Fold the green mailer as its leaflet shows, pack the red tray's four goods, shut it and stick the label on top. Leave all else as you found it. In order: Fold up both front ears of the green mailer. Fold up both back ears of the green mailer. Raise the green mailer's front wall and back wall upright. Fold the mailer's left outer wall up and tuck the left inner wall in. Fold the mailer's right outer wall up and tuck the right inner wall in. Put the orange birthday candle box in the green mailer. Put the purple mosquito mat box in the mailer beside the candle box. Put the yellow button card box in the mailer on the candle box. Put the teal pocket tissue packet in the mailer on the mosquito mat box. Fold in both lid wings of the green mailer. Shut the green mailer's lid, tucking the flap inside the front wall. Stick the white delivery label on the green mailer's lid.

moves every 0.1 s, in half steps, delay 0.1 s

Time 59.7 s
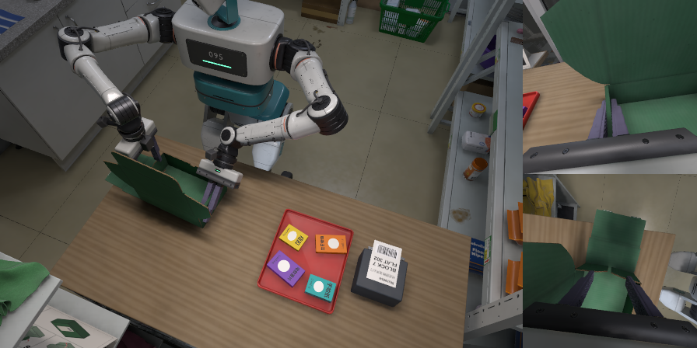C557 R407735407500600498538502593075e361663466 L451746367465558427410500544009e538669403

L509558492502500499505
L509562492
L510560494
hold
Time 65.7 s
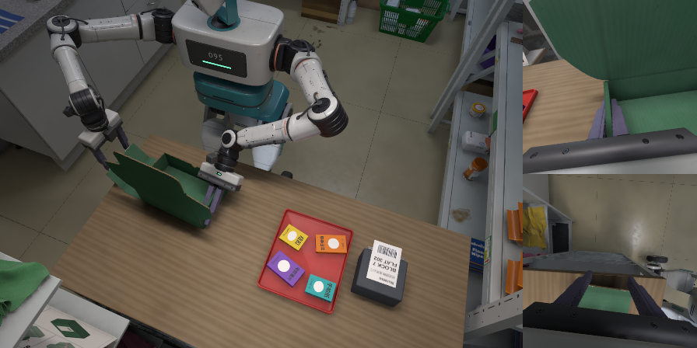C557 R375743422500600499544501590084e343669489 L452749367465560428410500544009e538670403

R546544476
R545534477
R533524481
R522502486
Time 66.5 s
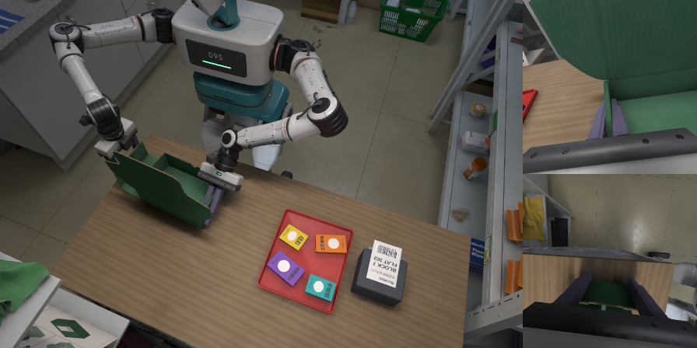C557 R387745417499600499543501590084e348669480 L452749367465560428410500544009e538670403

R517474486482484505500
R516482487484482504500
R515488489486480503500
R515488489487480505500
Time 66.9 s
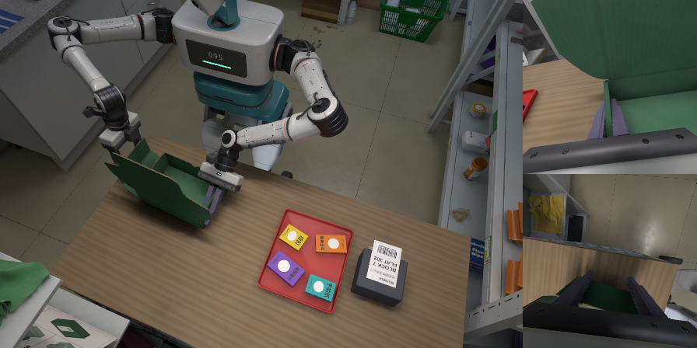C557 R390740415495599486533515593084e347666482 L452749367465560428410500544009e538670403

R518488488486482503500
R519490485488482502500
R519492485488482502500
R521492484488484502500
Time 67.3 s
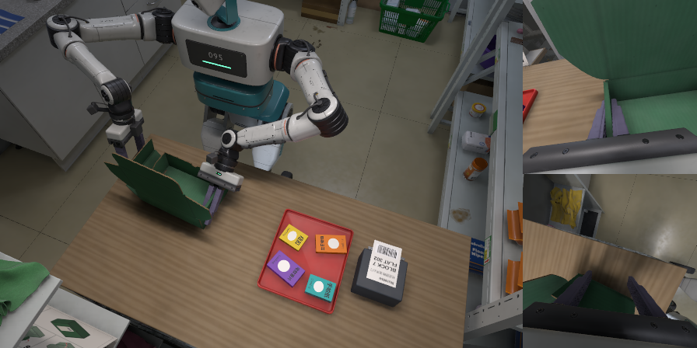C557 R393737412494597475520526595084e347665484 L452749367465560428410500544009e538670403

R531494478485482502500
R540498473485482502500e508494489
R541502475491490500500
R534506479497500499500
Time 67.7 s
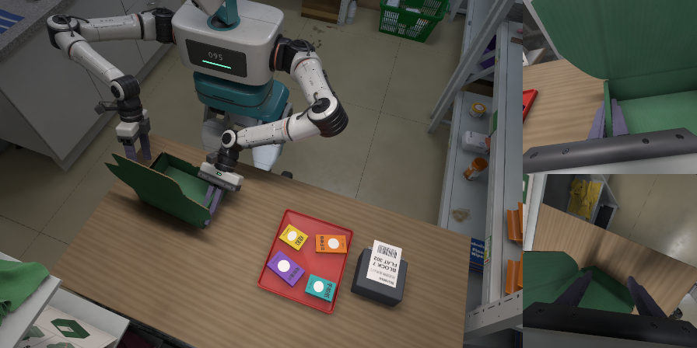C557 R401735408496593464509536593084e347664483 L452749367465560428410500544009e538670403

R520506487
hold
hold
hold
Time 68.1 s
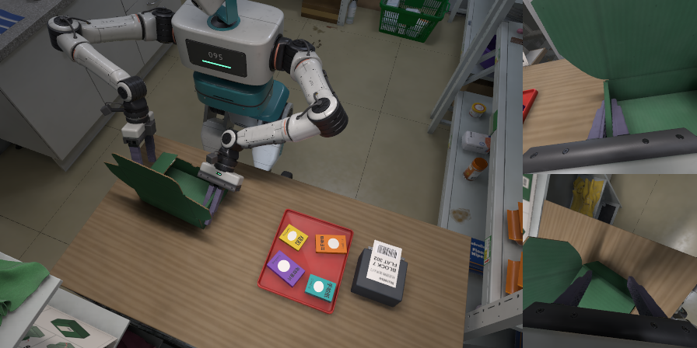C557 R404735407496593463510537592084e350663479 L452749367465560428410500544009e538670403

R509508491502484499500 L503536496497498502490
R515510485504470500500
R516516484509466500500
R511522487513468499500
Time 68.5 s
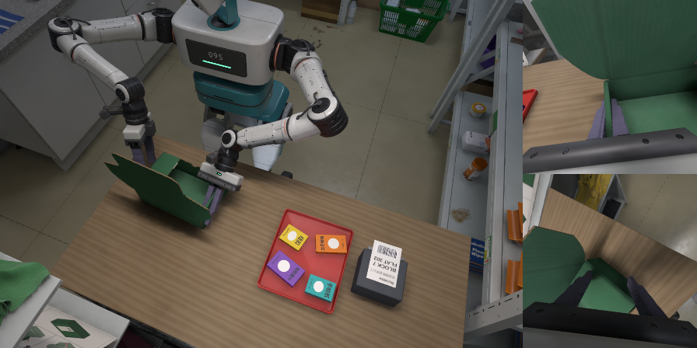C557 R406736405502593465495536593084e350665478 L452749367465560428410500544009e538670403

R505524493516482500500
R502528499521496500500
R501528502522504502500
R498526501519504505487
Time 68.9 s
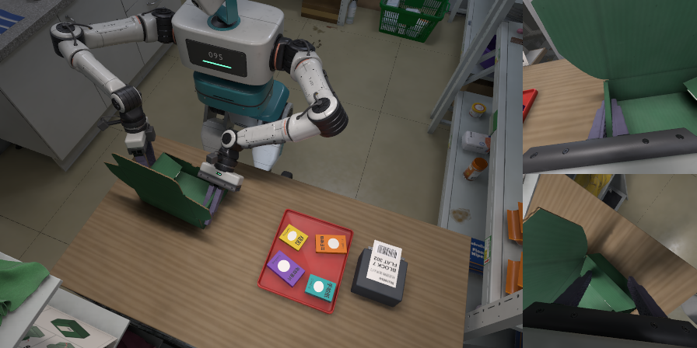C557 R407738404504596474488526596084e352666475 L452749367465560428410500544009e538670403

R494522497507484521500
R489520492495464537466
R485516485487454542500e522476486
R482516480482452542463
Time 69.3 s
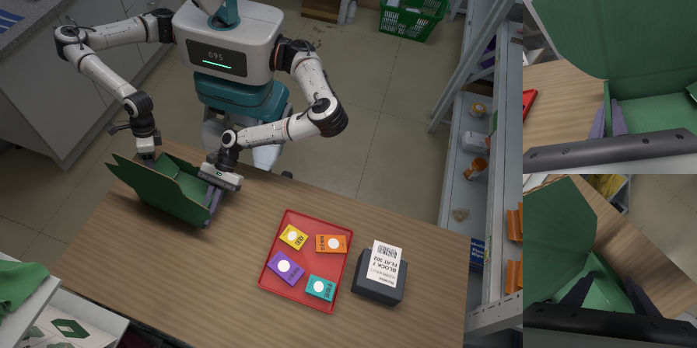C557 R407741403488595470462523590053e358663469 L452749367465560428410500544009e538670403

R481516474478452542500
R482516469476454543490
R480518468477456545500
R478522464478460547494
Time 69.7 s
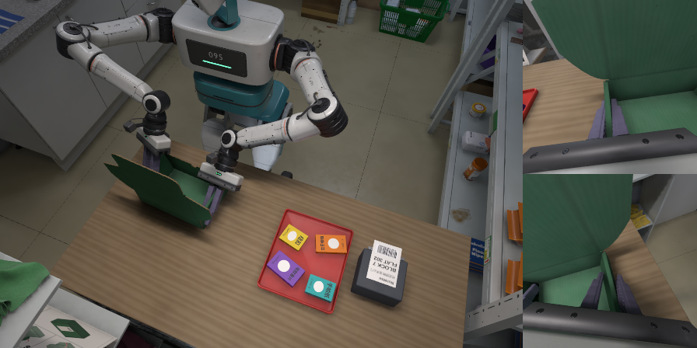C557 R404743399476583449430521568029e360661468 L452749366466560428410500543009e538670403

R479522466478462551496
R480522468480468550500
R478518480487482535500
R474516490494496517490
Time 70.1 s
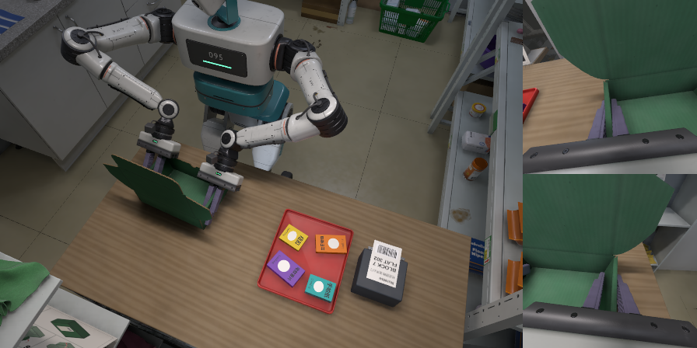C557 R403745393468562428410503543026e364662464 L452749366466560428409500542009e538670403

R475514496497504506490
R475514496502506503474
hold
hold
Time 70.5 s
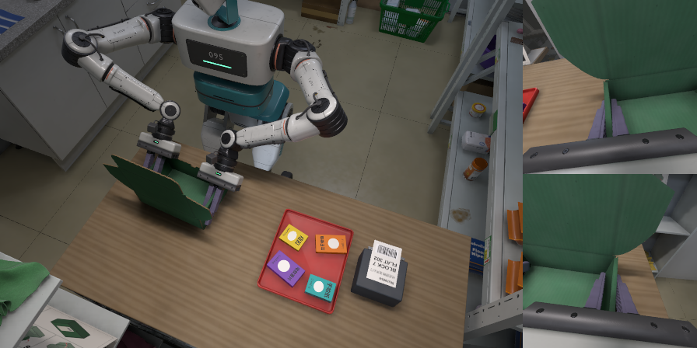C557 R402745393469559425409503541021e365664463 L452749366466560428409500542009e537670403

hold
hold
R485516494
hold
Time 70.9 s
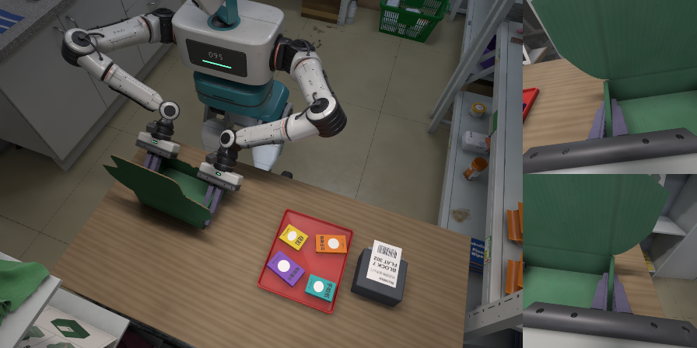C557 R401745393467559426409501542009e364663463 L452749366467560427409500542009e537670403

hold
R492522491501502502497 L502536499497504502505
R493530488501500502500
R491536489
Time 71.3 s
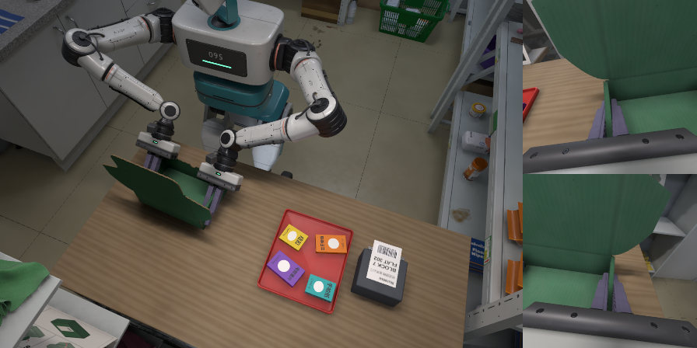C557 R401745393466559426409500542009e365663463 L452749366467560427409500542009e537670403

R490544490 L502536499496504500500
R490552490500500500505
R490558490502500499505
R488558491
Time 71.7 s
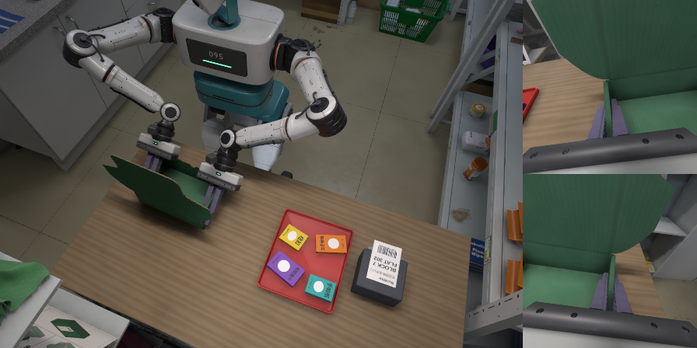C557 R401748393466559427409500542010e365665462 L452749366467560427409500542009e537670403

R489548492
R489546492
hold
hold
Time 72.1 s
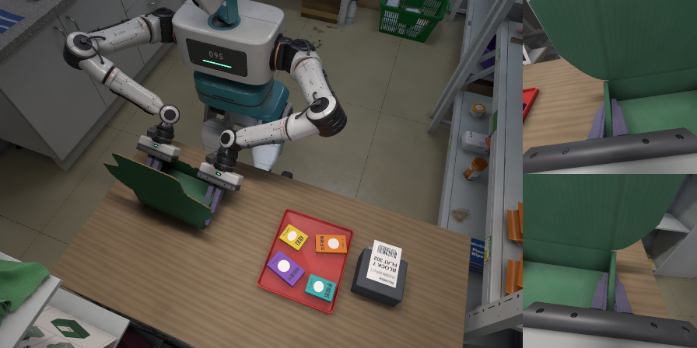C557 R401749393467561428409500542010e365666462 L452749366467560427409500542009e537670403

hold
R494524494498500501504 L503520498498502501500
R499508498500498500500 L504506500500498500500
R505504509500496500500 L513504516499494498500
R511504519500492500500 L520502532499490498500
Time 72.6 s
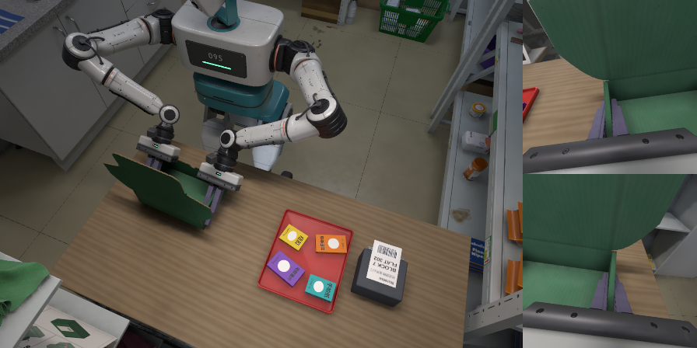C557 R401749393468561428409500541009e365665462 L452749367467560427409500541009e538670403

R509504525500492500500 L519502538500490500500
R505504520500494500517 L513502532500492500517
R502504512500496500500 L508502518
hold
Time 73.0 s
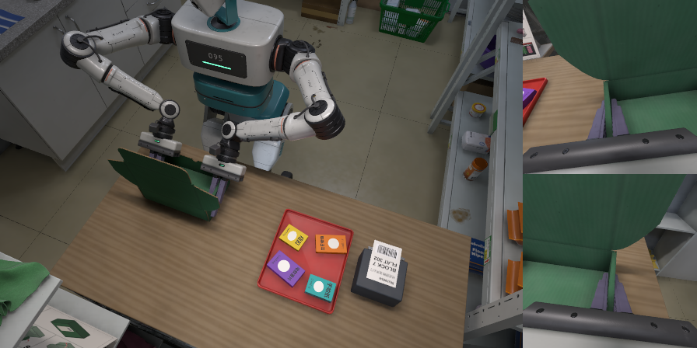C557 R403749397472561426407501536009e363665464 L456749374472561426407500536009e536670403

hold
hold
hold
R497498499 L500500500
R497468504504502500500 L503472510505500497500
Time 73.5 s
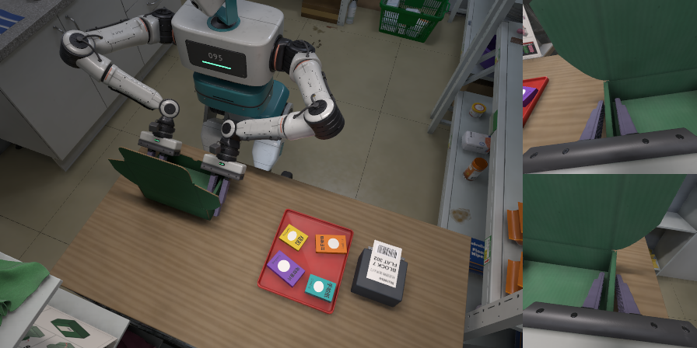C557 R403749397472562426406501535026e363664464 L456749374472561426406500535026e536670403

R498432508513502495500e493436536 L507438521513500495500e521440518
R503414521528502489500e479430557 L512420530528500489500
R503414535543502483508e471448567 L521422534540498485540
R485428543548510475500e465468568 L540436526543486492540
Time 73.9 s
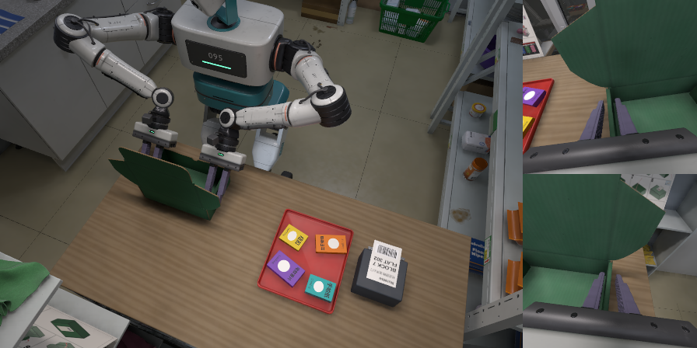C557 R403735401475574437407500537026e358652475 L458735379477573436406501535026e543655408

R461440549547520469500 L560456512542472502540
R440452548543532467500 L582478495536460512540
R431462541539542467500 L597494485530450517519
R438468523532558471500 L604500481529444518500
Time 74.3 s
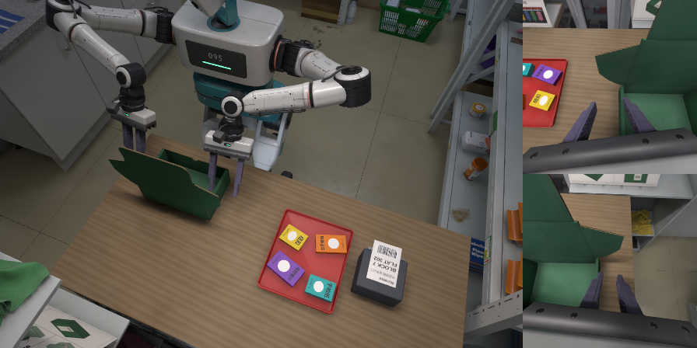C557 R395723410485593465413505550034e352650485 L470727381484587453402491516066e555654413

R449470503526572476500 L603500479529442518500e578528537
R457472489522580481500 L601500476527444519500
R461474483518584483514e525488470 L597502469528446521500
R471476473516586487500 L591502463529446523500
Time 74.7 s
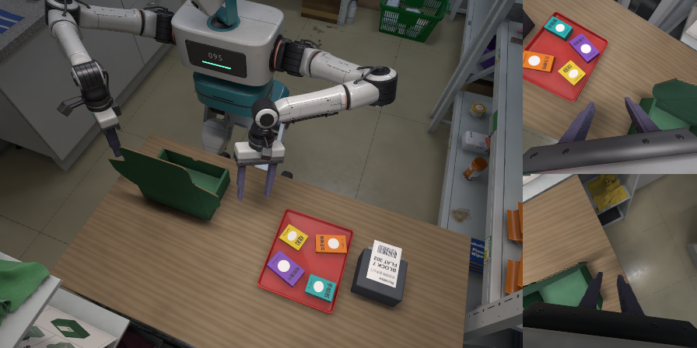C557 R384716411494599490450505587034e353650484 L493726377487593467407477472071e573661422

R482478460511588491500 L588502457527446524500
R495488446507588496500 L587504456527448524500
R504492441504582500500 L587508454527448524500
R505496460503550501500 L584514453529450523500
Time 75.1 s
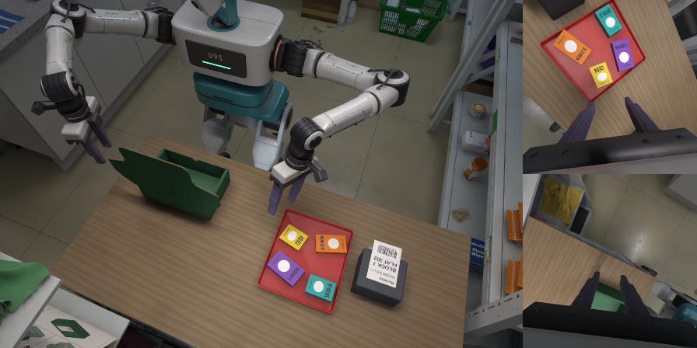C557 R380711403501600502514498599048e361649474 L512727368479596481432472433071e584670429

L584518453528450521500
R497500499498502501500 L583522456529452518500e498502497
R497500499 L581526457532452516500
L582528454532452516500
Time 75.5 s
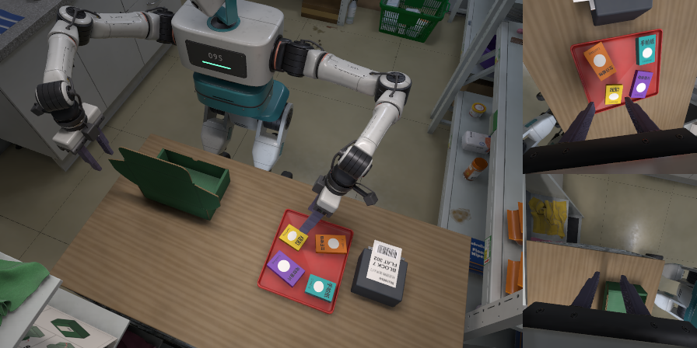C557 R380711398501600503536497593048e366649469 L531731359468594493467481408071e586673431

L577532457531456515500
L549528473518474508500
L517524490505492502500
hold
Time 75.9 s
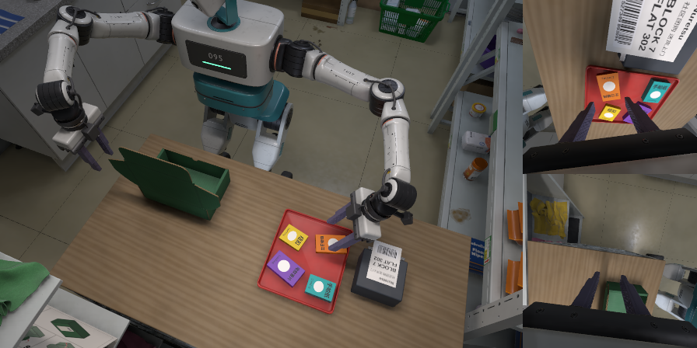C557 R380711398501600503536497593048e366649470 L546737351458591502496500400071e580674425

L500504500
hold
hold
hold
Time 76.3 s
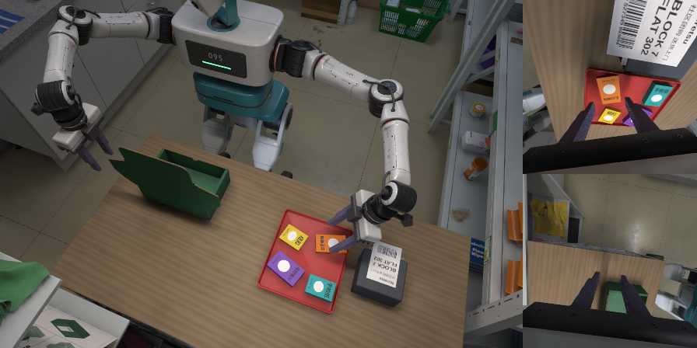C557 R380711398501600503536497593048e366649469 L546739351458591502497500400071e580675425

hold
R501500502
R500498504
R499498503
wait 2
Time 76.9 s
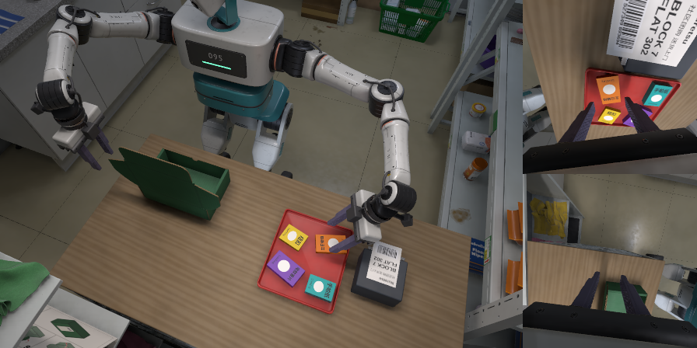C557 R380710399501600503536497593048e365649470 L546738351458591502497500400071e580675425

L501534497
L500566496
L501560497
L499534498
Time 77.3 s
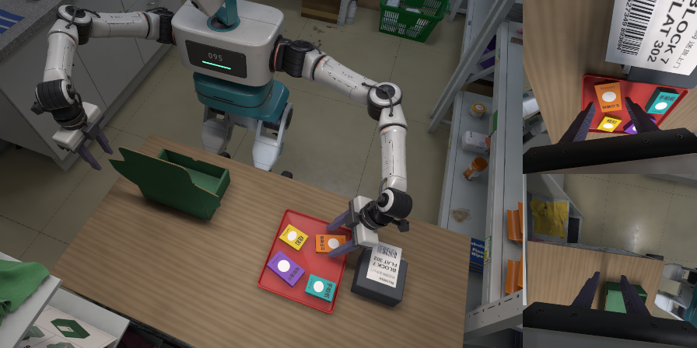C557 R380710398501600503536497593048e365649470 L547747350459591502497501400071e580677424

L500514500498500501500
hold
hold
L500500500500500500497
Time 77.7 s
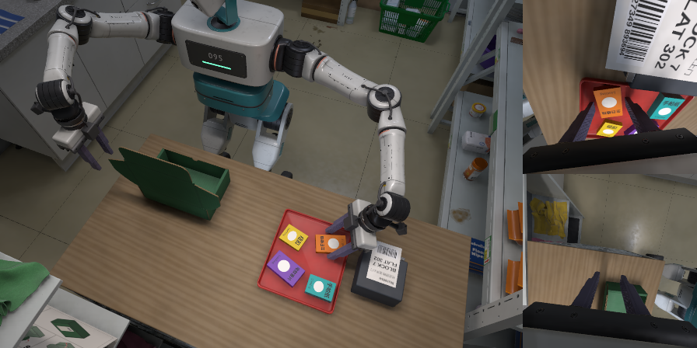C557 R380710399501600503536497593048e365649470 L547750350458591501497500400071e580679424

hold
hold
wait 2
L500500500500500500497
hold
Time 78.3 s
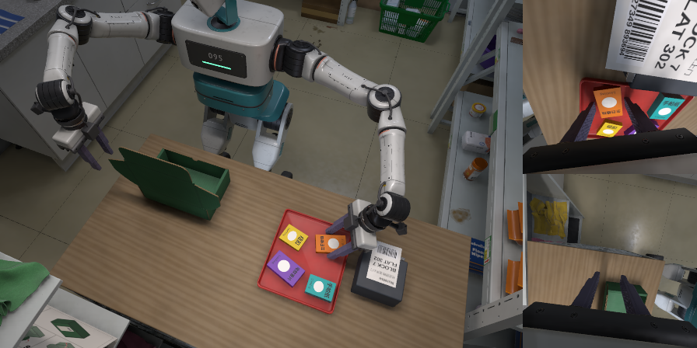C557 R380710399501600503536497593048e365649470 L547750350458591501497500400065e580679424

L500500500500500500497
hold
L500500500500500500497
hold
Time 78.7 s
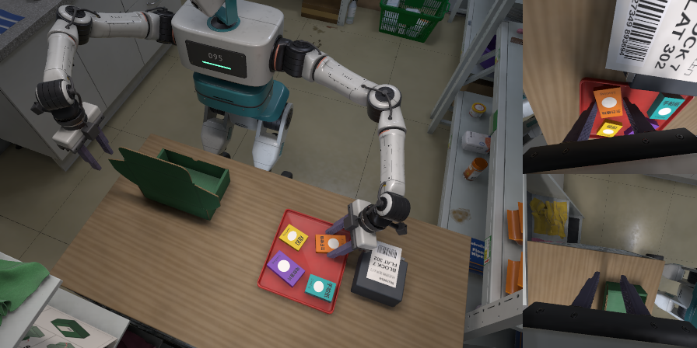C557 R380710399501600503536497593048e365649470 L547750350458591501497500400059e580679424

L500500500500500500497
hold
L500500500500500500497
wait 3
L500500500500500500497
hold
hold
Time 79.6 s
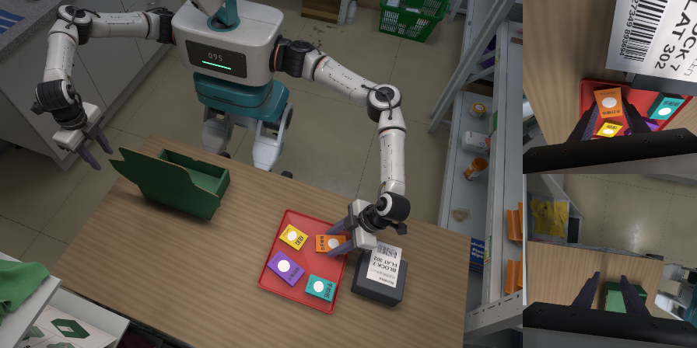C557 R380710399501600503536497593048e365649470 L547750350458591501497500400054e580679424

L500454500
L497410499500498500500
L485400506500492500500e508468514
L473422513502482499500e517474527
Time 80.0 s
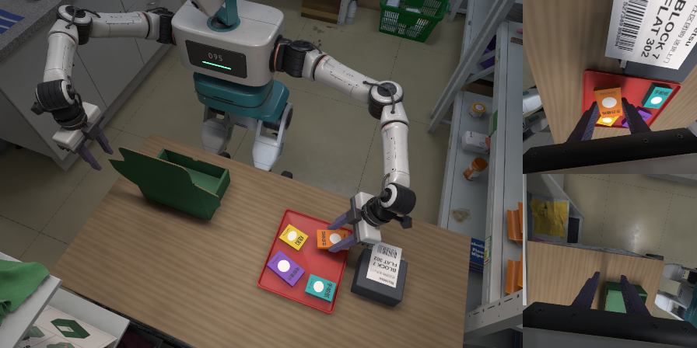C557 R380710399501600503536497593048e365649470 L545736351458591500499500400054e581674425

L451448523500464500500
L430472530500450500500
L418486537500442500500
L412494540501438502500
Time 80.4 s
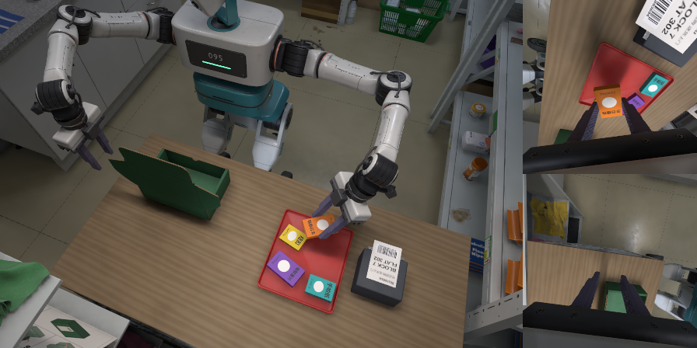C557 R380710399501600503536497593048e365649470 L534728355460591488528499404054e587674432

L410498544501434502500
L410496544501434502500
L410496544501436502500e483472482
L411496545501436502500e464454465
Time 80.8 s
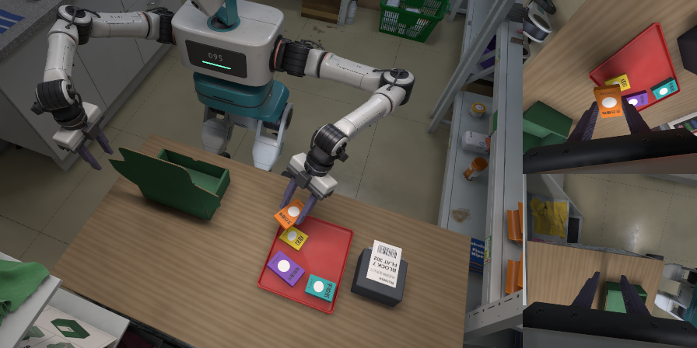C557 R380710399501600503536497593048e365649470 L514727364471591470569499428054e589675436

L411498545501442502500e449444453
L410500544501454502500e431440447
L406500541501468502500e420440446
L402500541501482502500e413446450
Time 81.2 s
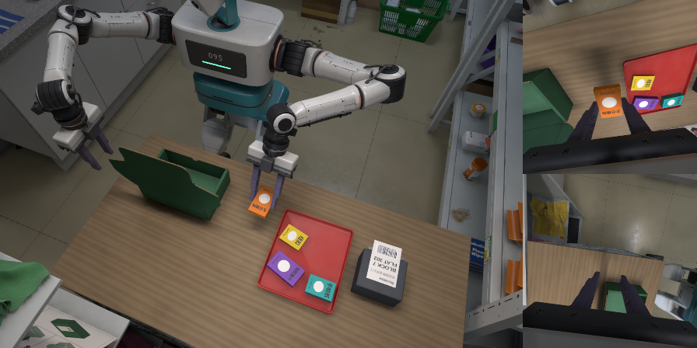C557 R380711399501600503536497593048e365649470 L492727375485591461592499461054e573660423

L400500542501492502500e409454457
L399500541e406460463
L398500539e402466468
L398500539e399472474
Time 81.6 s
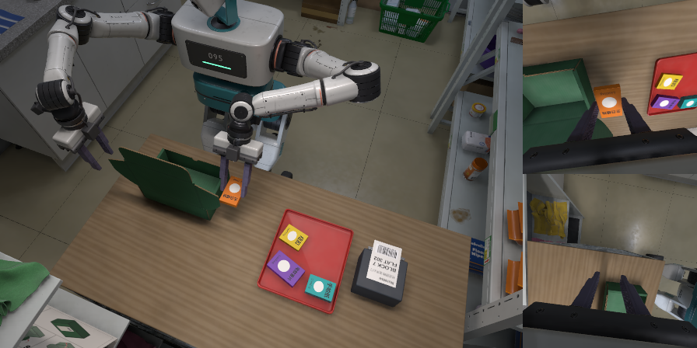C557 R380710398501600503536497593048e365649470 L469727383486591460594499465054e552650414

L398500539e395478481
L398500539e395482488
L396500540e394486495
L399500541e395492501
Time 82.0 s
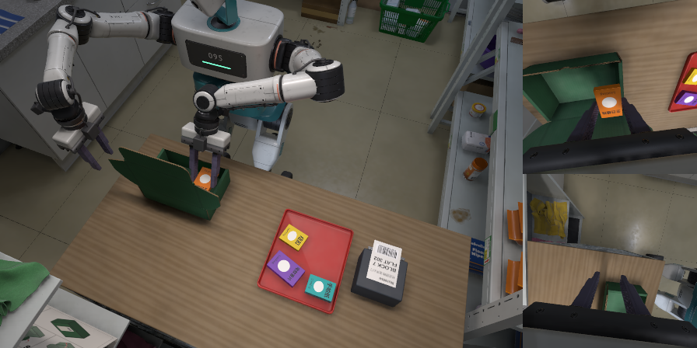C557 R380710399501600503536497593048e365649470 L447727391486591461594499465054e528646411

L398498539e397496509
L401504537
L423528530
L449554519
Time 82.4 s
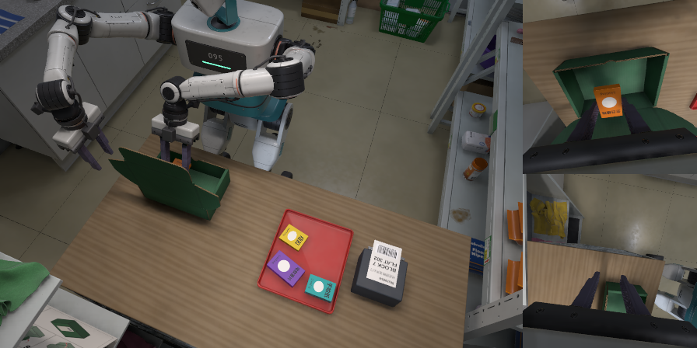C557 R380710399501600503536497593048e365649470 L426729399486591461594499465054e506647413

L475582509
L494596501
L500582500
L501554502
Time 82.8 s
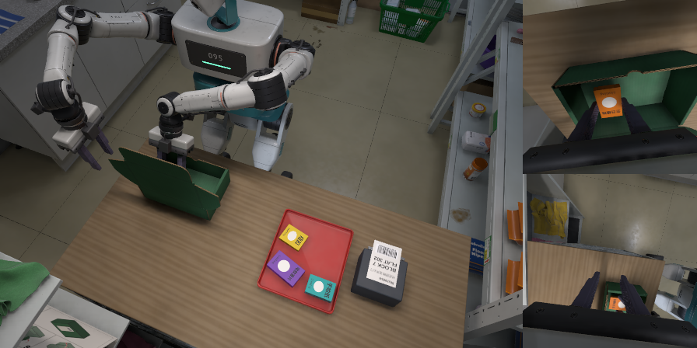C557 R380710398501600503536497593048e365649470 L423746400486591461594499465054e500654411

L501526502
L502508499
hold
hold
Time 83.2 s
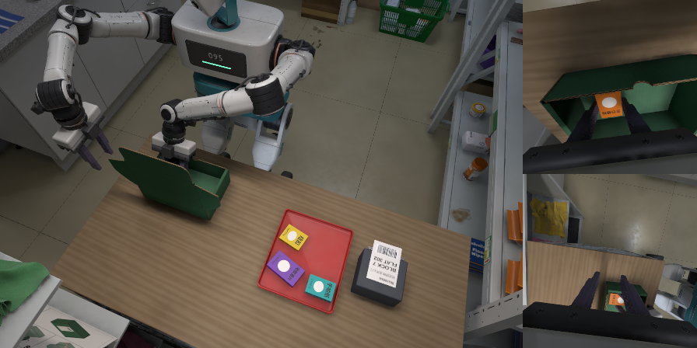C557 R380710399501600503536497593048e365649470 L423751400485591461594500465054e499658410

L502502499500500500510
hold
hold
hold
L499476498
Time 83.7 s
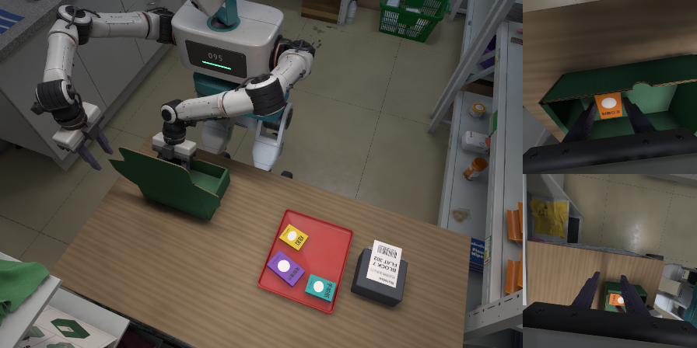C557 R380711399501600503536497593048e365649470 L423751400485591461594500465064e499658410

L499432498e514458513
L502404499e522448515
L506400499
L526424490
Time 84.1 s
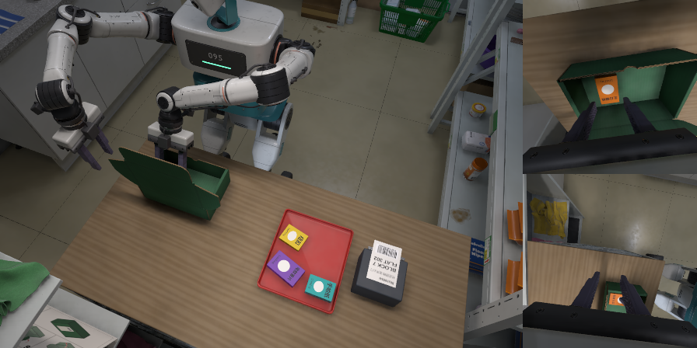C557 R380710399501600503536497593048e365649470 L423736400485591460593500464064e502651412

L556456478
L581482468
L594496463
L598500461e598500495
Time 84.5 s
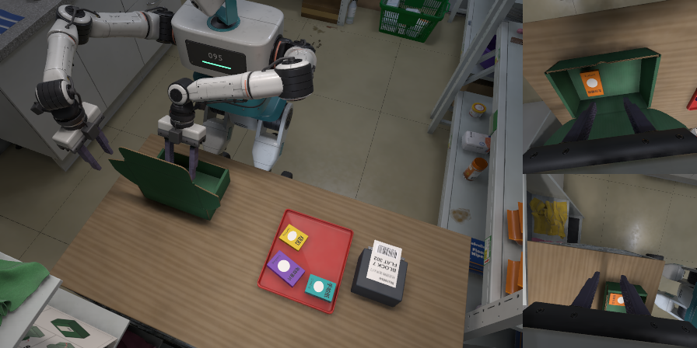C557 R380710399501600503536497593048e365649470 L437727395485591461593500464064e516646411

L598500461
L599500463
L599500463
L599500463
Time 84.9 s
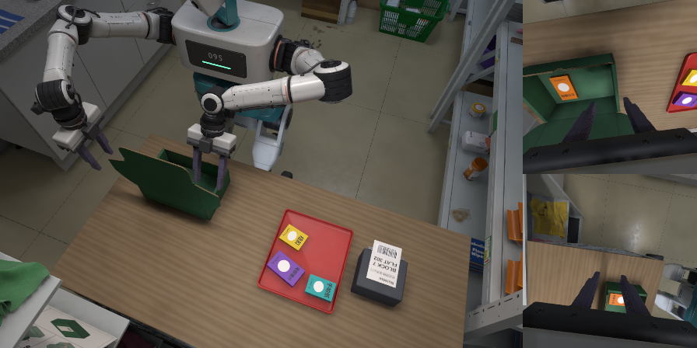C557 R380710399501600503536497593048e365649470 L458727387485591461593500464064e539648411

L599500463e597522526
L598500461e591524532
L596500462e588532535
L593500457501492497510
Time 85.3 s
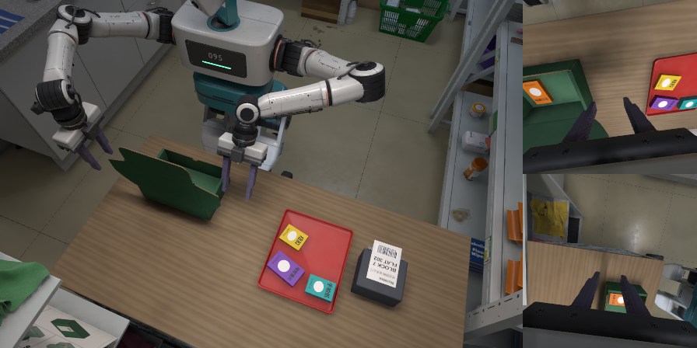C557 R380710399501600503536497593048e365649470 L483727378485591461593500464064e566655419

L586500449502482499500
L574500436503464498500
L563500424506444499500
L550504413506430499500e453480474
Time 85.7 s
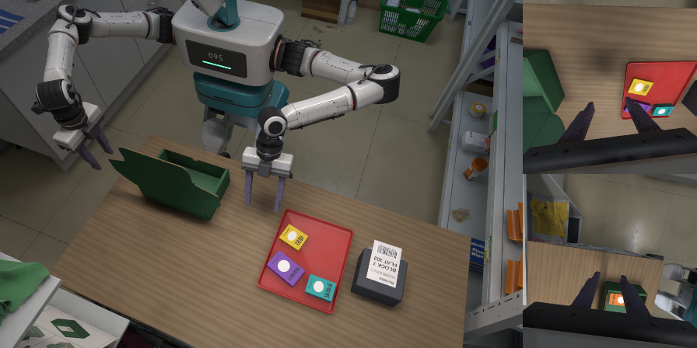C557 R380710399501600503536497593048e365649470 L500727365495592461599501490074e571659421

L544510407505422497500e431478463
L539516405500422496500e421488457
L535526407495424496500e416500456
L533532408493426495500
